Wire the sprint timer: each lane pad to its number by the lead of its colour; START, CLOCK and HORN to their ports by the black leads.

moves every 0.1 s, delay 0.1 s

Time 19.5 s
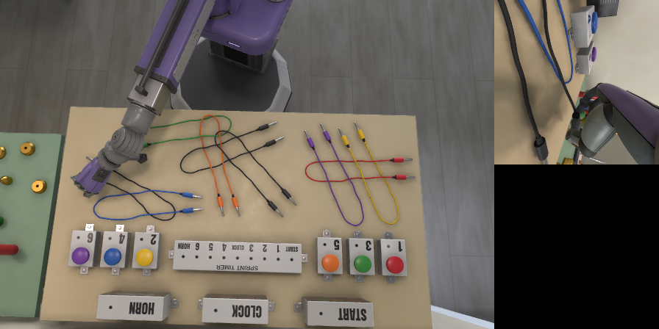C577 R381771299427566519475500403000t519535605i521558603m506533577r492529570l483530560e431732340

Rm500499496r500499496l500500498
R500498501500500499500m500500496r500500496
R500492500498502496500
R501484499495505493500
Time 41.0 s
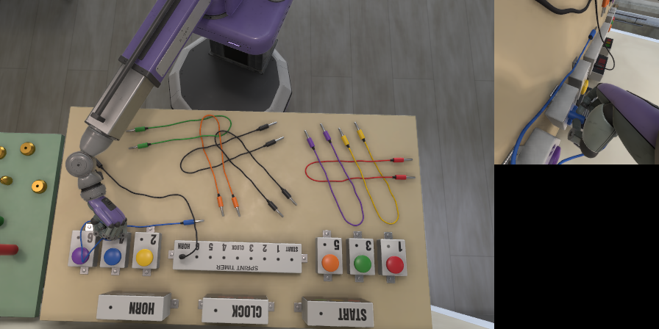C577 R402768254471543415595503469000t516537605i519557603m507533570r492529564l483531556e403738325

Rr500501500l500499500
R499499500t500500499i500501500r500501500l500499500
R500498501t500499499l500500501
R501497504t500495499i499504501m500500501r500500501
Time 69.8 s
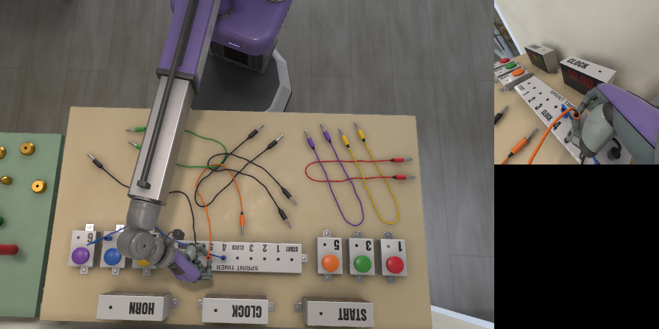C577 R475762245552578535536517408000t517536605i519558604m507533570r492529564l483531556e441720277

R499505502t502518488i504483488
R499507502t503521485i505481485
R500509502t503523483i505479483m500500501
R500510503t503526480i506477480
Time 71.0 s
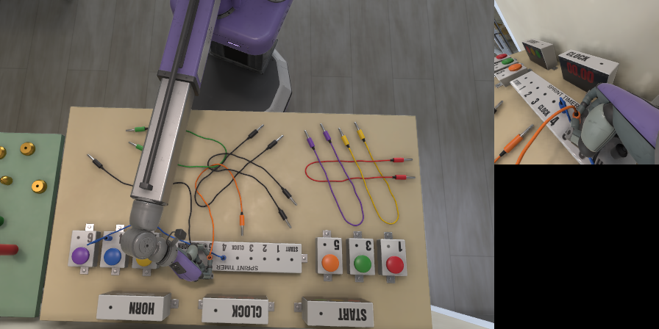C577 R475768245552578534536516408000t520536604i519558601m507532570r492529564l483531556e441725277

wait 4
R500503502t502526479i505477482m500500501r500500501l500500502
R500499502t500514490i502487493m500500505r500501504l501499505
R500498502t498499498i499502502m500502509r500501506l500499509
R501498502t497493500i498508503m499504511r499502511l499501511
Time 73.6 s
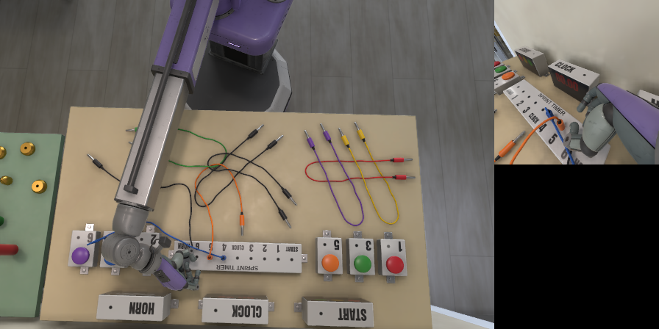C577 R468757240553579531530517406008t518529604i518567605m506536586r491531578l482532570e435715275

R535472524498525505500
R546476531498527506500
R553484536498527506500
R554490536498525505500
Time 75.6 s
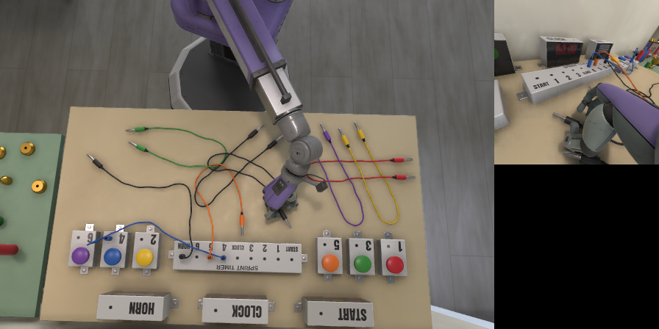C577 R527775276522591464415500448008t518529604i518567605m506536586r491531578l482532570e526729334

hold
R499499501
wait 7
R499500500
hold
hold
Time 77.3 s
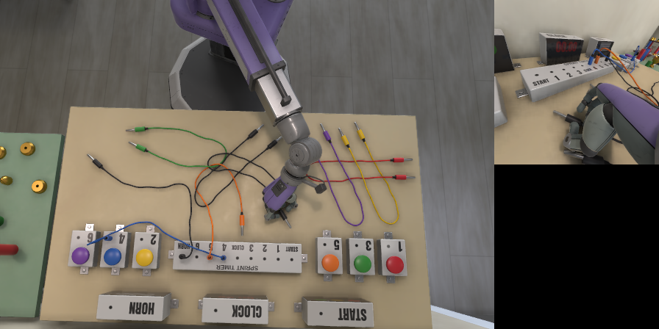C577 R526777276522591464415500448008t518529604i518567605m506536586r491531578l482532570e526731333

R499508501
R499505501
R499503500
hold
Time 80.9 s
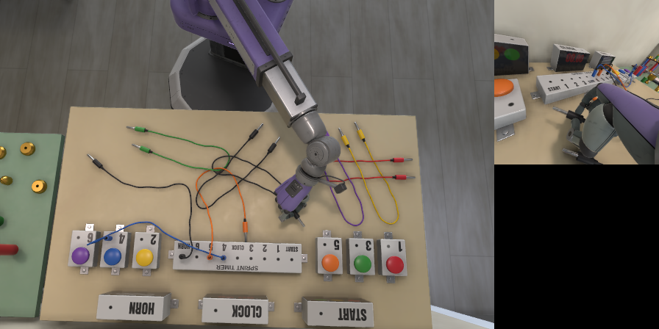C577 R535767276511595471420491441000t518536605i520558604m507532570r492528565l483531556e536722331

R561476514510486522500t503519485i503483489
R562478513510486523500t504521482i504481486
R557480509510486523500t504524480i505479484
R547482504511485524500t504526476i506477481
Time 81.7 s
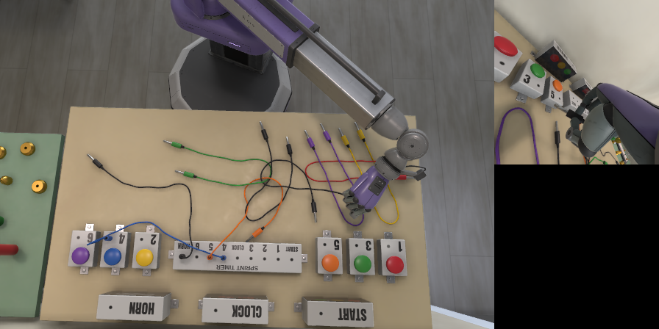C577 R568751279456589492462473412000t519536605i519557603m507532570r492529564l483531556e580713328

R455495456510485523500
R453497456509486523500
R453499457509487522500
R455501460509487521500
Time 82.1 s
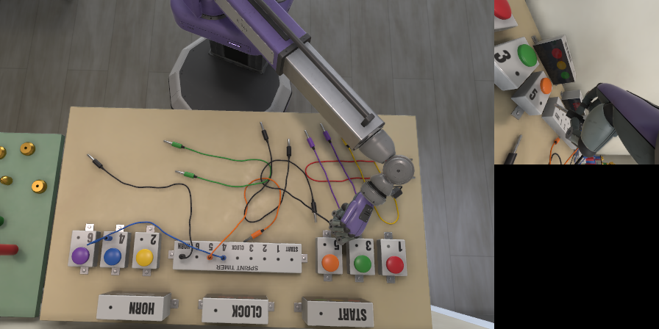C577 R552749263431572492488478403000t520536605i519557603m507532570r492529564l483531556e571716314

R460506466508487520500
R466511472508488519500
R475515480507490516500
R482515486505492512500
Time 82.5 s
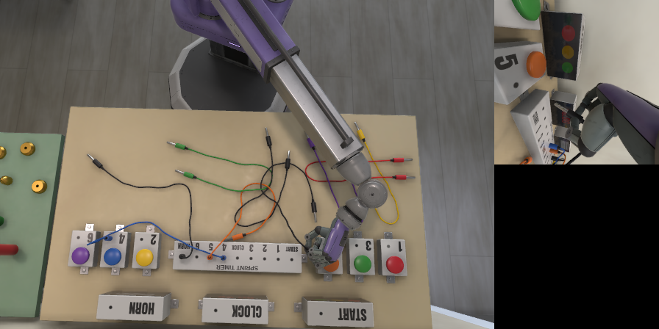C577 R536750248415552487509490401000t520536605i519557603m507532570r492529564l483531556e560723303

R488514491503495507500t501525477i505479483m500500499r500500498l501500500
R491511493t501521481i504482487m500499498r500499497l501500498
R494507496t500517485i503486491
Rt499514488i502488494m500500499
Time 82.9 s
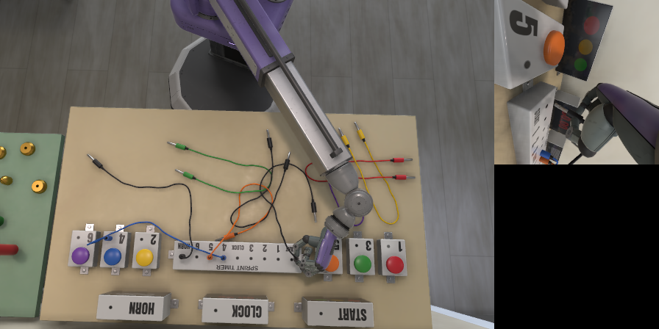C577 R530756243411542483517497402000t520537605i519557603m507532569r492529563l483531555e555730300

Rr500500499l500500501
hold
Ri501486491m500501501r500501500l500500502
R500499501
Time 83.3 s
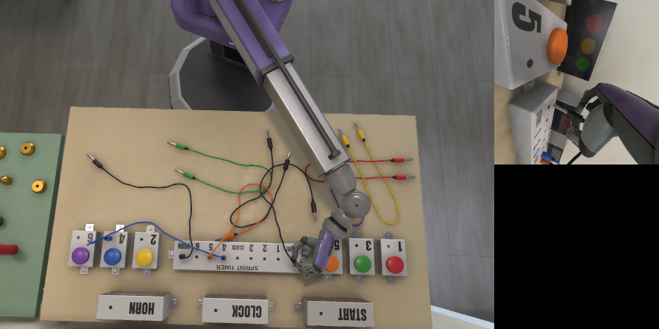C577 R530757242411542483517497402000t519537605i521559605m507532568r492528562l483531554e555731300

hold
hold
hold
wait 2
R499499501501500504500
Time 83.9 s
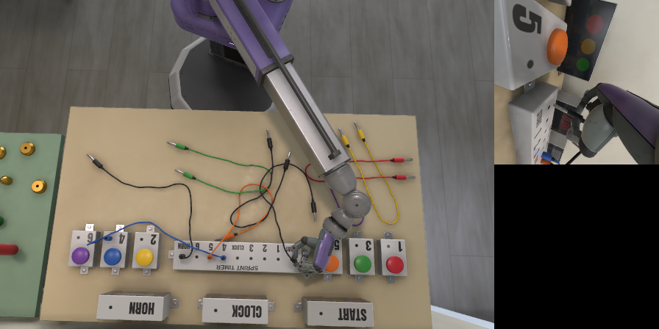C577 R530757242411542483517497402000t519537604i520559605m507533570r492529563l483531555e555731300

R500500502502500508500
R500501502502500510500
R500501501502500509500
R499502501502500506500
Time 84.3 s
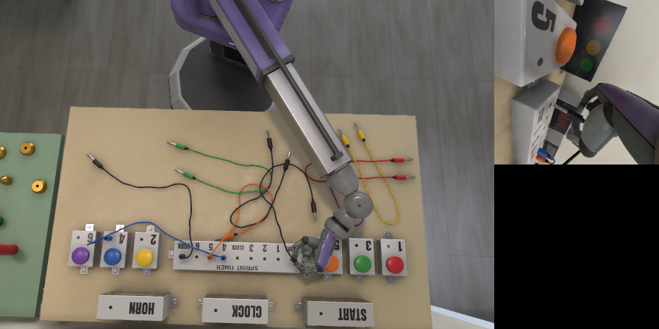C577 R530757243407534484517501402000t519537604i520559605m507533570r492529563l483531555e556733300

R499503501
R499503501
R500503501
R500503501
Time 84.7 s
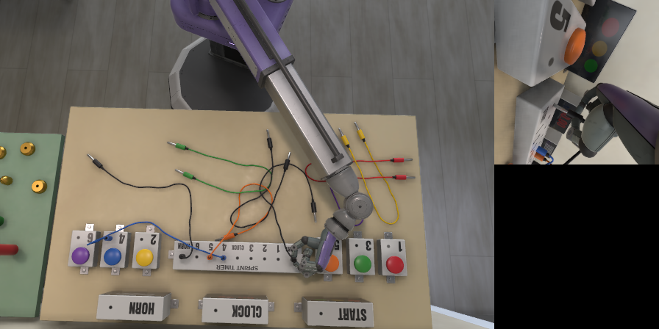C577 R530758243406530484517503402000t519537604i520559605m507533570r492529563l483531555e557735299

R500503501
R499502501
hold
Rt501514489l501500502
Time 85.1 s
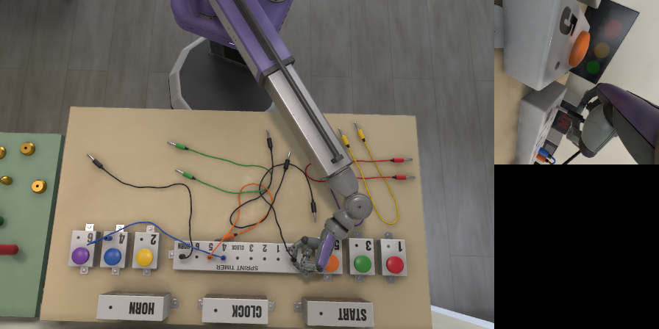C577 R530760243406530484517503402000t519537604i520559605m507533570r492529563l483531555e557737299

Rt502515488i502484490
Rt501514489i501486491l501500501
R500500500i502486491
R499502500
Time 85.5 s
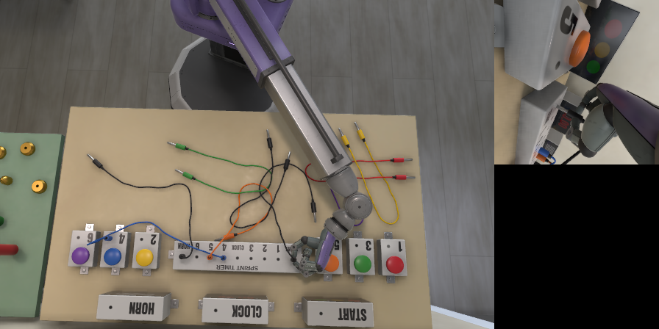C577 R530760243406530484517503402000t519537604i520559605m507533570r493529563l483531556e557737299

R499505500
R498506501
R499508501
R498510500t503517486i504484489
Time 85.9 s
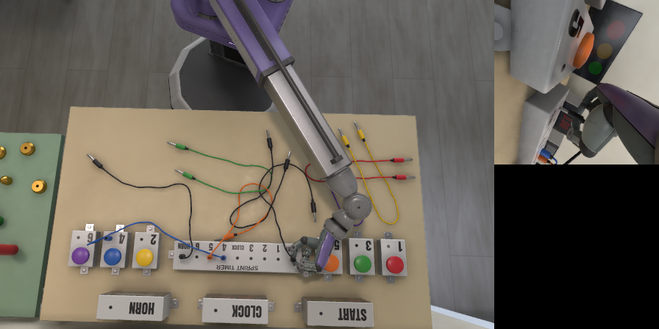C577 R529761243406530484517503402000t518537604i519559605m507533570r493529563l483531556e557738299

R498511500t503519484i504481487
R498509500t503522481i505479484
R498511500500500500500t504524479i506477482
R498512500t505526476i506476479
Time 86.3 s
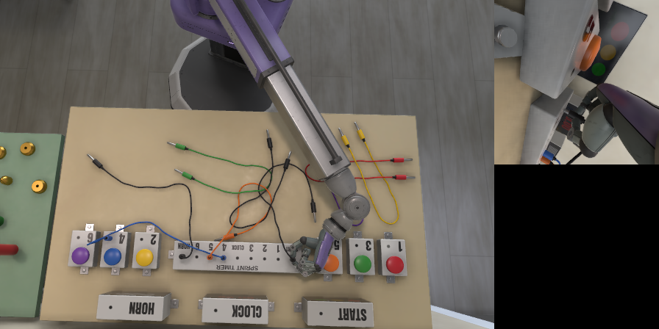C577 R529764243406530484517502402000t517537604i519558604m507533570r493529563l483531556e557741299

R498512500t506527477i507475476
R498509500
hold
R498505501
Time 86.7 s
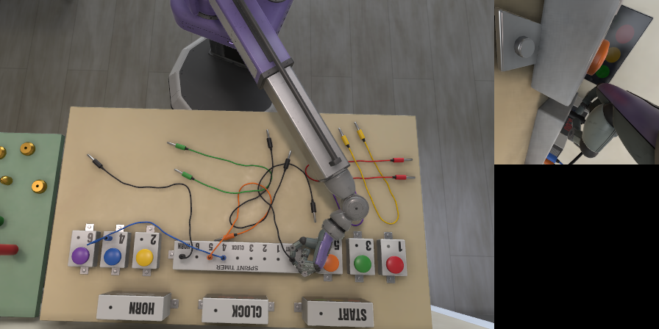C577 R530767243406530484518502402000t516537605i519558603m507533570r493529563l483531556e557743299

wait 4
R498502500t503516490i504485490r499500500
R499499501t500501500i500501500r500500499
R499498501t500499500r500500499
Rr500500499
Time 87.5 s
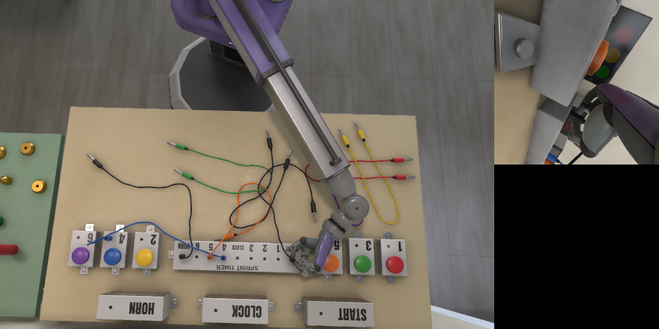C577 R530766243406531484517502402000t516536605i519559604m507533570r492529564l483531556e557743299

Rt500499499i500500499
R499498501t500499499i500501500
R503497501t500495499i499504501m500500501r500500501l500500501
R507495502t500492500i499507502m500500503r499501505l499500505
R514491503t501494500m500502511r499500506l500499507
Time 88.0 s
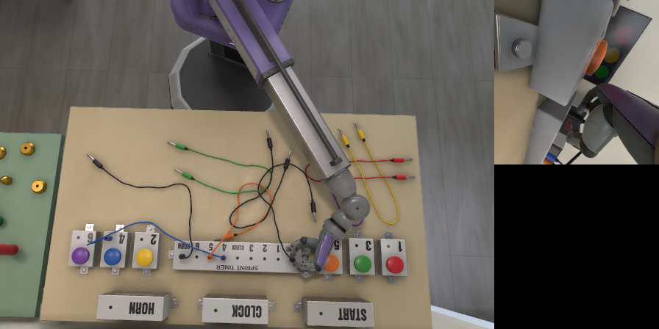C577 R530766243406530484517503402000t516532604i518562604m507533570r493529564l483531556e558742299

R519486504t501498500m500501507r499499507l500500506
R520483504i500501500m500502511r499501508l501500506
R517483504i500499500m499502507l500502507
R510488502m499502507r500502505
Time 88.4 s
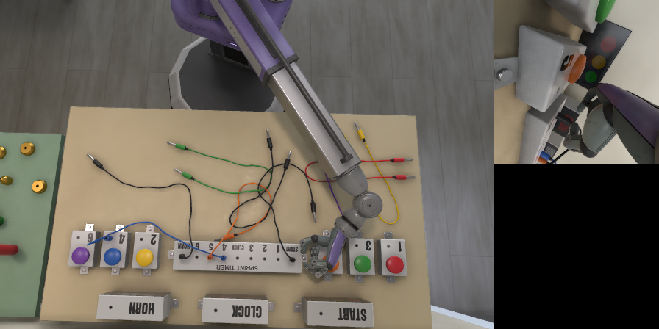C577 R537761244406530484517503402007t517528604i518567605m507534582r491529574l483531565e564739300

R504494501r500501502l499502504
Rm500501502r500501501
hold
R499499501
Rl501500501
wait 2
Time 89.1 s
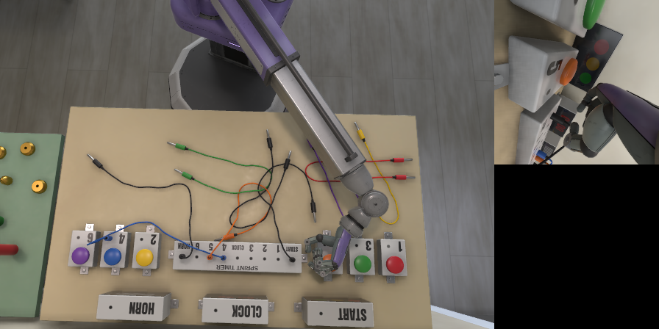C577 R539759245406530484517503402007t517529604i518566605m506536586r491531578l482533570e566736300

R498490502500497499500l500500501
R496480503501494497500
R488470507503490494500
R478467512504487492500
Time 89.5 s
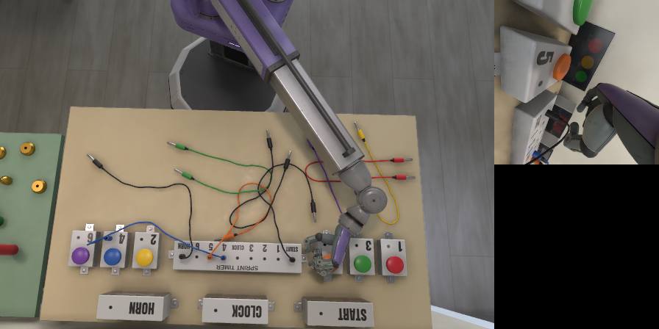C577 R539754245408533480523503403007t517529604i518566605m506536586r491531578l482532570e564732302

R462469520505483490500
R448476525505480489500
R439487529505479488500
R438500530505479488500
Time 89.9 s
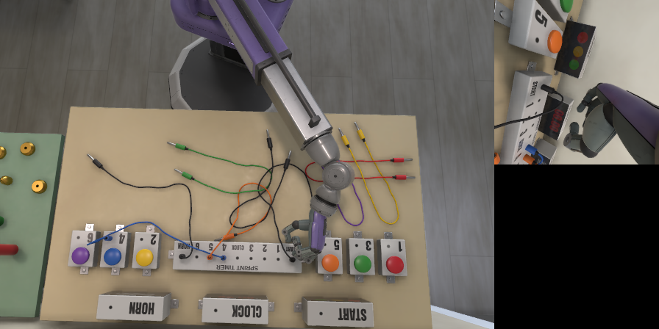C577 R523744252420547462546505411007t517529604i518566605m506536586r491531578l482532570e541717315

R447519526505480489500
R459537520505482490500
R474547512504485491500
R487547505503489493500
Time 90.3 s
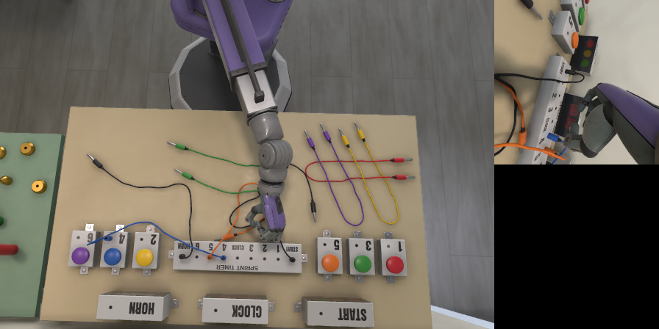C577 R505754261441560447568503427008t517529604i518566605m506536586r491531578l482532570e509718329

R494542502502493495500
R498536501502495497500
R499527501
R499520501
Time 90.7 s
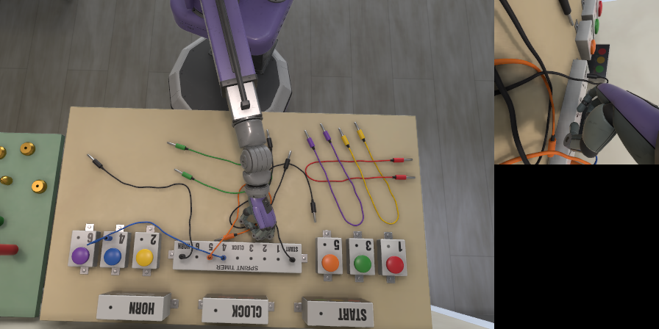C577 R503771261450565443575500434008t517529604i518566605m506536586r491531578l482532570e499731331

R493513500
R486509499500500499500
R481506499
R480506499
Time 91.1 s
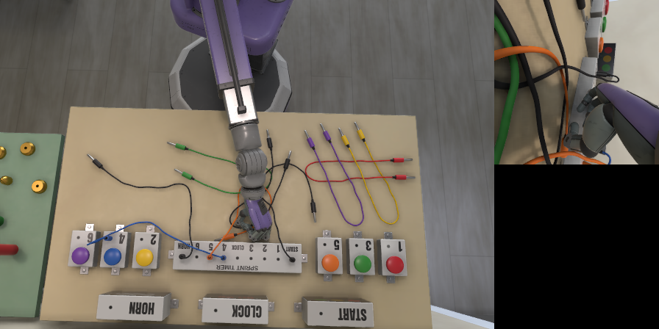C577 R499776261450565443575500434008t517529604i518566605m506536586r491531578l482532570e497736330

R482505499
R484505500
R485502503500504500500
R484501507500508500500
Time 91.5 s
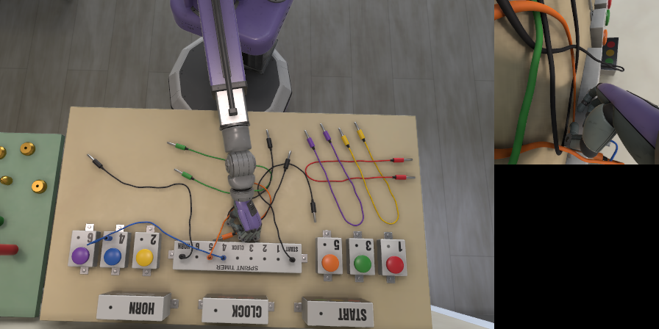C577 R493779260450565443575500434008t517529604i518566605m506536586r491531578l482532570e491738330

R485500511500512500500
R486500515500516500500
R489500517500518500500
R490500518500518500500
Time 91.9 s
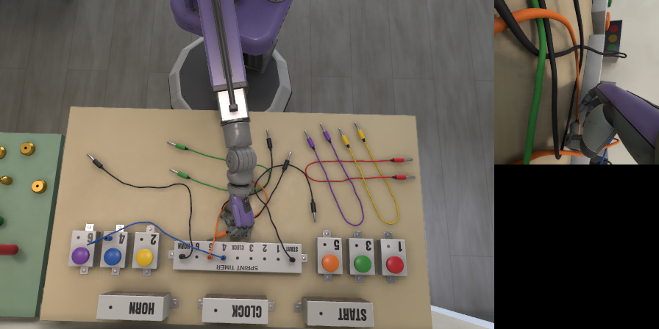C577 R486779265441566453562500422007t517529604i518566605m506536586r491531578l482532570e491739333

R492500518500518500500
R493500516500517501500t500501500
R496499511500511501500
hold
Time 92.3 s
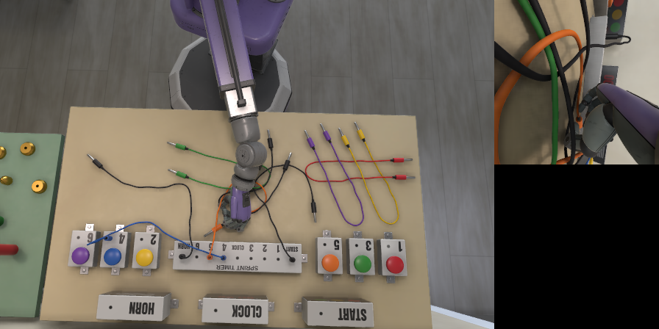C577 R483779272432565468543500410007t517529604i518566605m506536586r491531578l482532570e497739336

hold
hold
Rt501499499
hold
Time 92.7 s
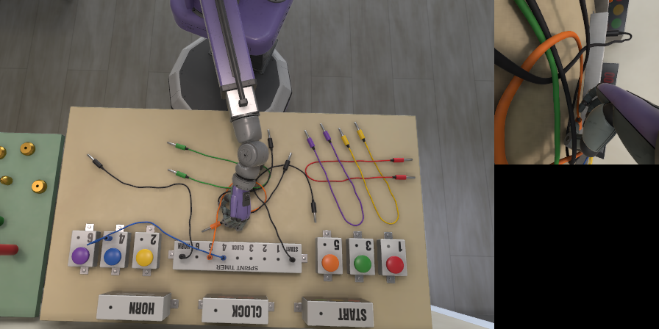C577 R483779272431565469541500409006t517530604i518566605m506536586r491531578l482532570e498739336

hold
hold
hold
hold
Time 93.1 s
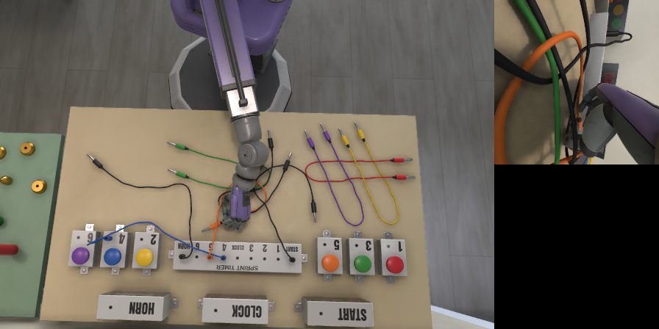C577 R483779272431565469541500409007t518529603i518566605m506536586r491531578l482532570e498739336

R496500495500499499500t500500501
R492500491500498499500
R489500489
R488500491
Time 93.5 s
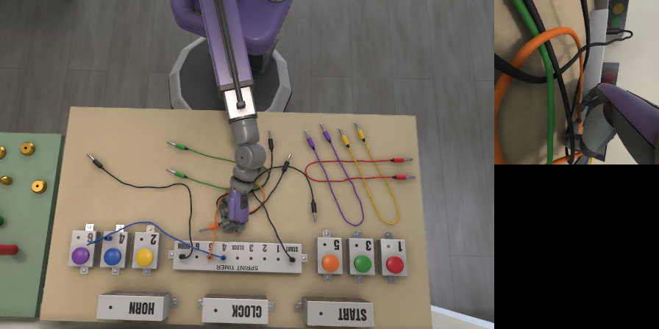C577 R481780270432566468543500410007t518529604i518566605m506536586r491531578l482532570e496739335

R488500493
R489500495
R492500497t500499500
R495499498
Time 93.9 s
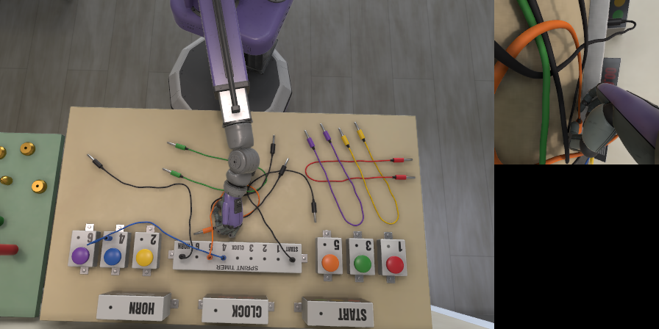C577 R477780267432566468543500410007t518529604i518566605m506536586r491531578l482532570e493739332

R497499499
hold
hold
Rt499500501
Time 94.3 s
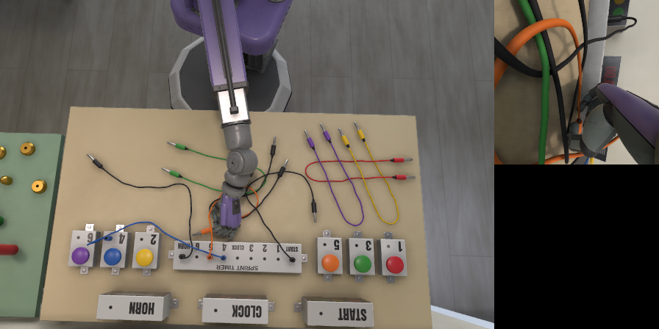C577 R476780267432566468543500410008t518529604i518566605m506536586r491531578l482532570e492739331

hold
hold
hold
R501500505500502500500
